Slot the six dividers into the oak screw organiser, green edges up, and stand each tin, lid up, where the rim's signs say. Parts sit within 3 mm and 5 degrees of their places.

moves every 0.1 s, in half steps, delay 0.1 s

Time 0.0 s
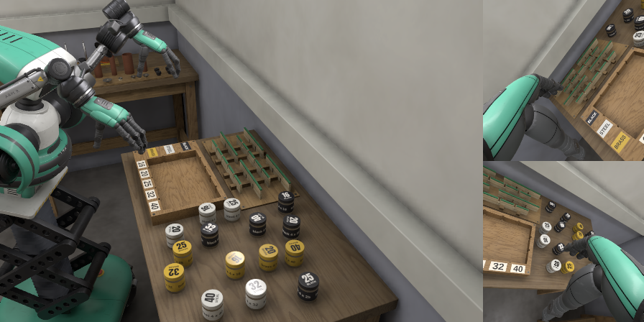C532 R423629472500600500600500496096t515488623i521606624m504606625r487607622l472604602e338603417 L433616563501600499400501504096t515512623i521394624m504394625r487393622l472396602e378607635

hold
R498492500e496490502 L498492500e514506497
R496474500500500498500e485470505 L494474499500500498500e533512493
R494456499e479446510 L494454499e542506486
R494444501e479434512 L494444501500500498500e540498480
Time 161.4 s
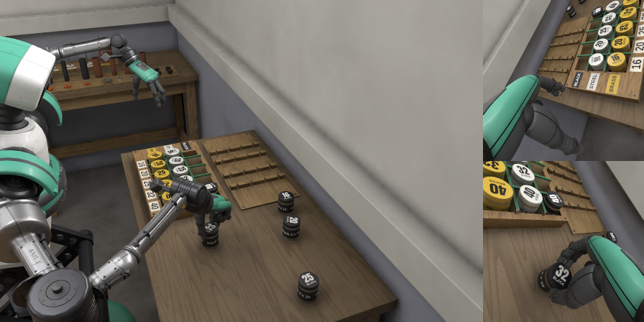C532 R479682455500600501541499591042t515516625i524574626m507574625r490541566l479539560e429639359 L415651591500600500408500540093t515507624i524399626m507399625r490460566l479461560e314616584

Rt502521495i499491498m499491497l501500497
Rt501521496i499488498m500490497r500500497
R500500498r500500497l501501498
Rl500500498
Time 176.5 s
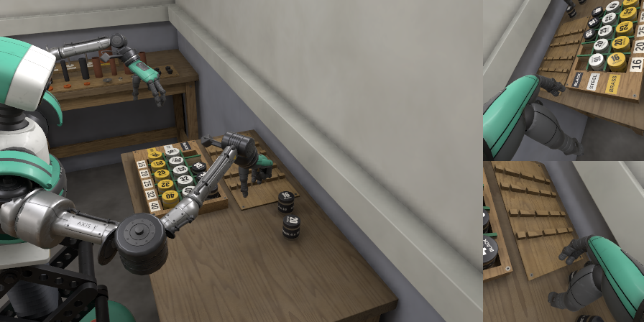C532 R508672487500600500546500589057t515511624i524582625m506583625r490540566l479539560e452641396 L415651591500600500408500540093t515507624i524399626m507399625r490460566l479461560e314616584

R582502426498504498500
R577506429e502490504
R571512433e503490510
R557512447e505492515
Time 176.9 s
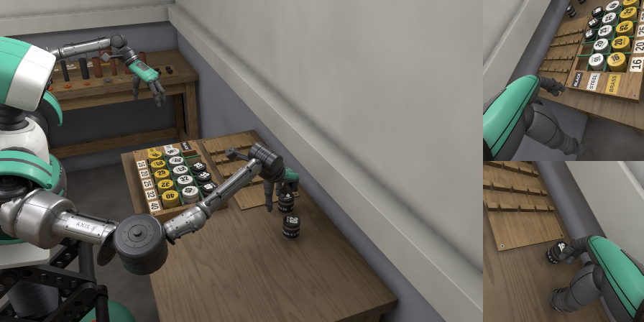C532 R524673471500600500548500588057t515511624i524582625m506583625r490540566l479539560e452640396 L415651591500600500408500540093t515507624i524399626m507399625r490460566l479461560e314616584

R540512464
R522506482
hold
hold
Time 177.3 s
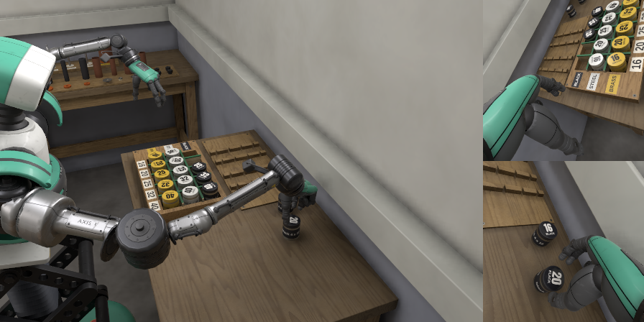C532 R533675463500600500548500588057t515511624i524582625m506583625r490540566l479539560e453639399 L415651591500600500408500540093t515507624i524399626m507399625r490460566l479461560e314616584

hold
hold
R500504500
R500516500
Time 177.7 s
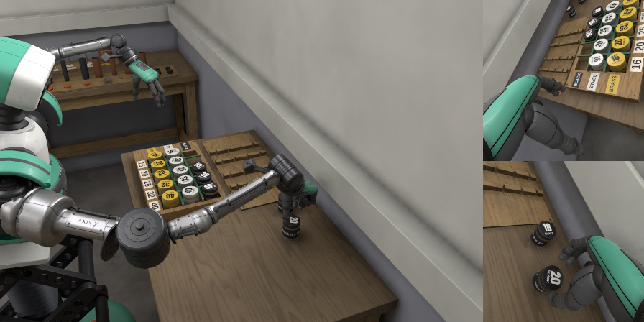C532 R533675463500600500548500588057t515511624i524582625m506583625r490540566l479539560e453639399 L415651591500600500408500540093t515507624i524399626m507399625r490460566l479461560e314616584

R498528500502500502500t500503500i500497500m500497500
R498532500t500505500i500495500m500495500
R498528500i500495500
R500518500t500505500i500495500m500495500
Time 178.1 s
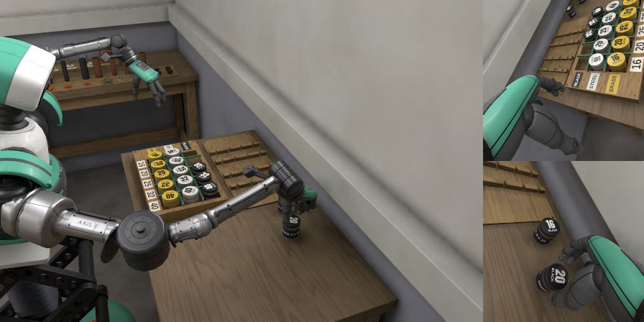C532 R533679463499600500548500588052t515513624i524580625m506580625r490540566l479539560e453641399 L415651591500600500408500540093t515507624i524399626m507399625r490460566l479461560e314616584

R500506500t500504500i500495500m500495500
Rt500504500i500495500m500495500
Rt500504500i499500500m500495500
Rt501501500i500499500m500499500
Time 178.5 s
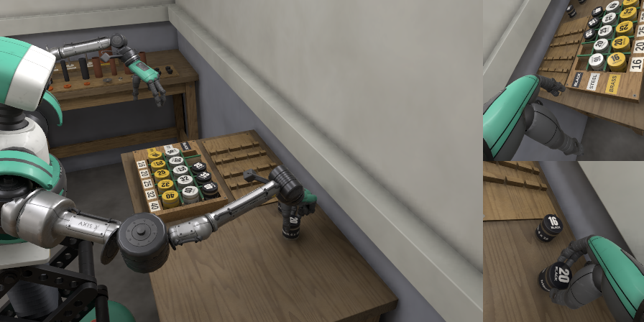C532 R533682463499600500548500588043t515517625i524575626m506575625r490540566l479539560e452642399 L415651591500600500408500540093t515507624i524399626m507399625r490460566l479461560e314616584

Rt501508499i499496499m500497499r500500499l500500499
R500496500t501516497i499491499m500493498r500500497l500500497
R500482500t501521495i499489498m500491497l501500497
R498464502m500491497r500500497
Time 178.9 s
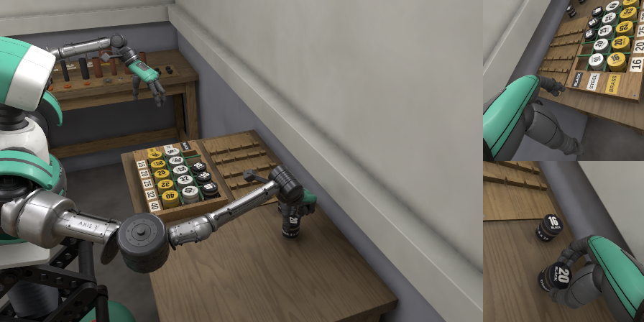C532 R533682463499600500548500588041t515518625i524574625m506573625r490540565l479539559e452642399 L415651591500600500408500540093t515507624i524399626m507399625r490460566l479461560e314616584

R491440509498500498500t501521496i499488498m500489497r500500497l501501497
R480424518
R462424540r500500497
R444440559500498500500t502521495r500501497l500500498e501478494
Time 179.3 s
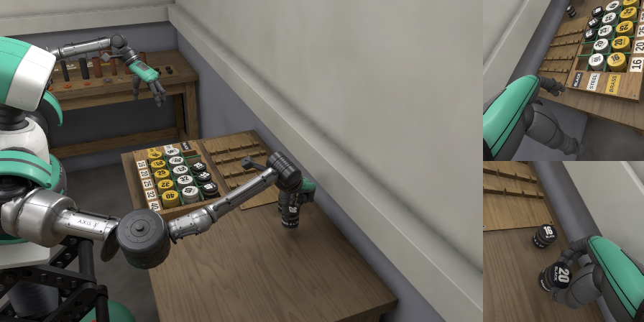C532 R532671465500600500548500588040t515519624i524573626m506573625r490540561l479540555e453639399 L415651591500600500408500540093t515507624i524399626m507399625r490460566l479461560e314616584

R429462573
R422482577500496500500r500501498l500500498
R420494581
R422498581502496502500
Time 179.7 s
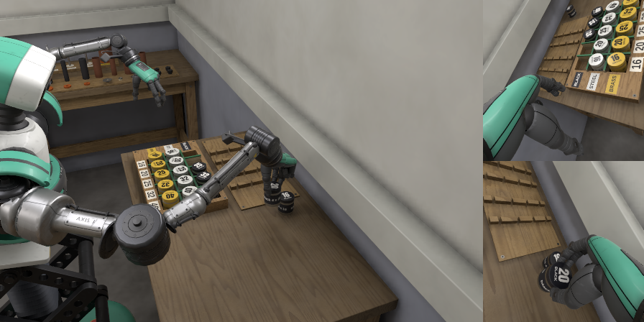C532 R519663478501600499547500588040t515519624i524573626m506573625r490541558l479540553e453636398 L415651591500600499408500540093t515507624i524399626m507399625r490460566l479461560e314616584

R422498581r499501499l500501499
R422498581500498502500e505496529
R420498583500496500500e505494535
R420496583r500501499l500501499e504494539
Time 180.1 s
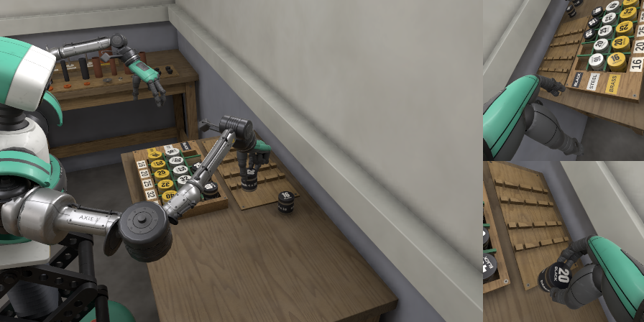C532 R503663495500600500545500589040t515519624i524573626m506573625r490541557l479541552e454637402 L415651591500600500408500540093t515507624i524399626m507399625r490460566l479461560e314616584

R420498581500496500500
R422500579
R422500581
R422500581502496500500
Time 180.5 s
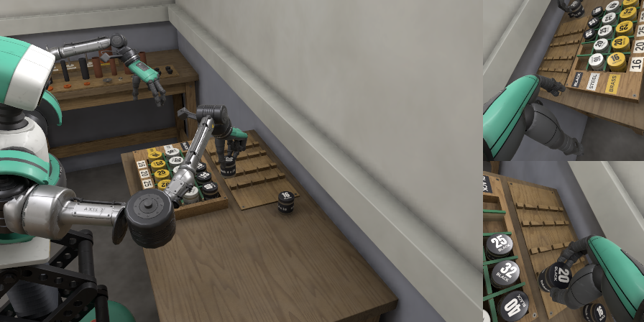C532 R487663512500600499543500590040t515519624i524573626m506573625r490542556l478542551e455636411 L415651591500600500408500540093t515507624i524399626m507399625r490460566l479461560e314616584

R422498581e498492562
R422498579500496500500e494490564
R426502575500498500500e492490565
R433506568
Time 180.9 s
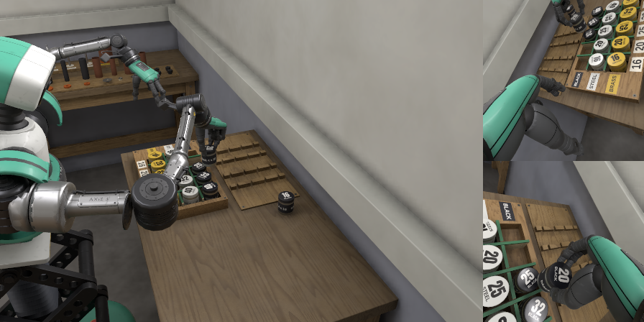C532 R471663528500600500541500591040t515519624i524573626m506573625r490542556l478542551e454635424 L415651591500600500408500540093t515507624i524399626m507399625r490460566l479461560e314616584

R449508553
R462504539
R480502520
hold
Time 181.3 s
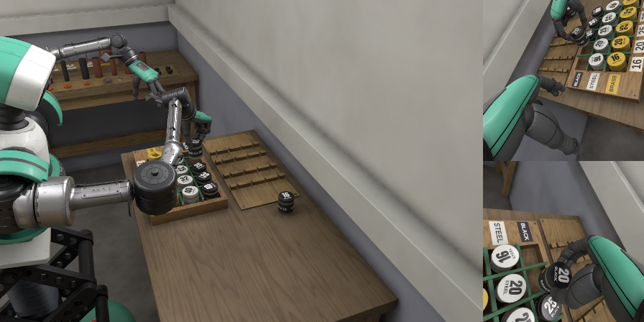C532 R460664540500600500541500591040t515519624i524573626m506573625r490542556l478542551e452634435 L415651591500600500408500540093t515507624i524399626m507399625r490460566l479461560e314616584

R500500498
hold
R500500498
R500508500502500502500
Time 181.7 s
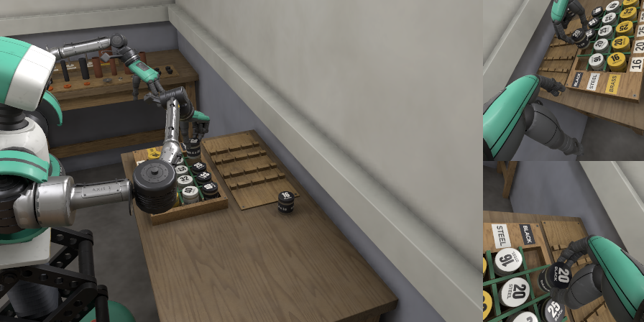C532 R459665541500600500541500591040t515519624i524573626m506573625r490542556l478542551e452635435 L415651591500600500408500540093t515507624i524399626m507399625r490460566l479461560e314616584

R500520500504500502500
R502536498504500502500
R502544498502500502500
R500548500
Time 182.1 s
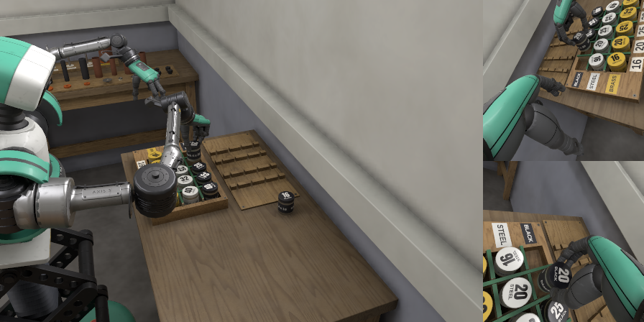C532 R460669541499600502541499591040t515519624i524573626m506573625r490542556l478542551e452637434 L415651591500600500408500540093t515507624i524399626m507399625r490460566l479461560e314616584

R498544500
R498536500
R498526498t501516497i499491498m500492498r500501500
R500516498t500505499i500497499m500497499r500501500
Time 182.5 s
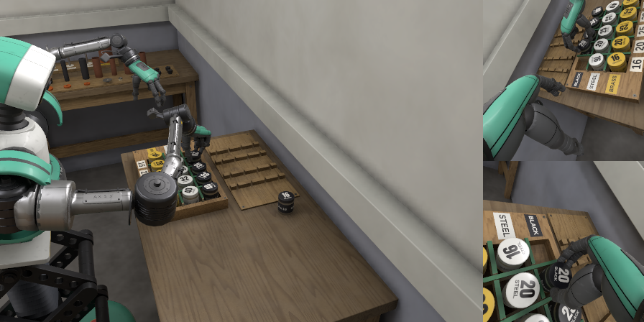C532 R460678541498600502541499591040t515519624i524573626m506573625r490542556l478542551e452642433 L415651591500600500408500540093t515507624i524399626m507399625r490460566l479461560e314616584

R500508500t500499500i500501500m500501500r500499500
Rt500499500i500502500r500499500
Rt500499500i500502500m500502500
Rt500498500i500502500m500503500
Rt500495500i500506500m500507500r500500501l500499501
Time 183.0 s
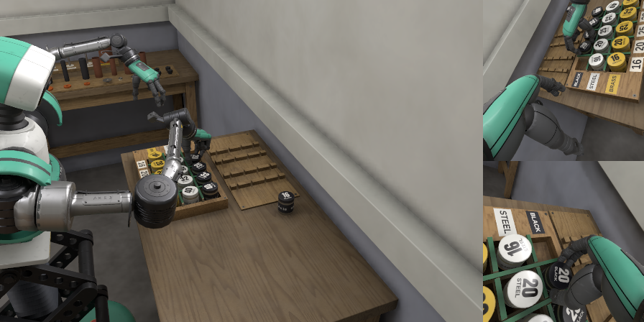C532 R460680541498600502541499591044t514516624i524575626m506574625r490542556l478542551e452643433 L415651591500600500408500540093t515507624i524399626m507399625r490460566l479461560e314616584

Rt501493500i500507500m500508500r500498503
Rt501493500r500499506l500499504
Rr500499504
Rt501500500r500500503l501499506
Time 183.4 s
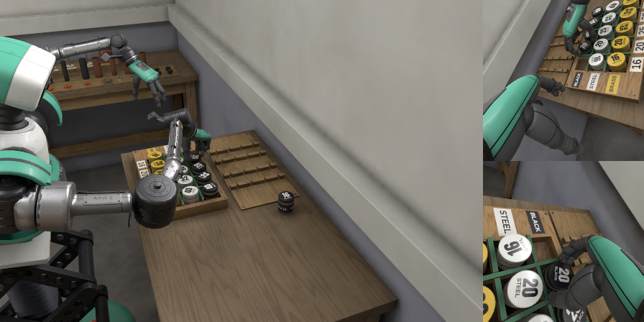C532 R460680541498600502541499591057t515510624i524582626m506582626r490540559l478540552e452643433 L415651591500600500408500540093t515507624i524399626m507399625r490460566l479461560e314616584

Rt500502500r500500502
Rl500500503
R500486500r500500502l500500502e502486500
R500464498r500500502
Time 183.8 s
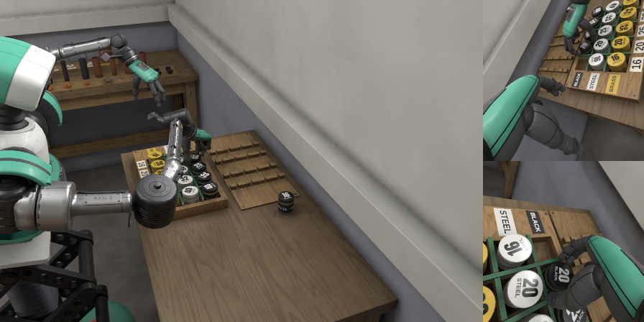C532 R460680541498600502541499591058t515510624i524583626m506583625r490540563l479540558e452643433 L415651591500600500408500540093t515507624i524399626m507399625r490460566l479461560e314616584

R515454489500506500500r500500502
R537460473500512500500r500500502
R563476456498522500500
R580488445498528500500
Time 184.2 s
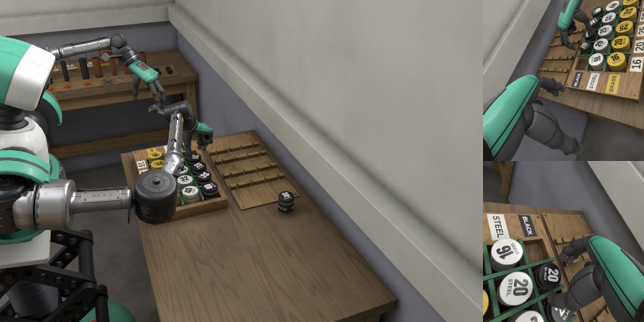C532 R463673539498600502544499590058t515511624i524583626m506583625r490540565l478539559e453639432 L415651591500600499408500540093t515507624i524399626m507399625r490460566l479461560e314616584

R588496438498532500500
R591500436500534500500e508492457
R591500434500534500500
R593500435498532498500
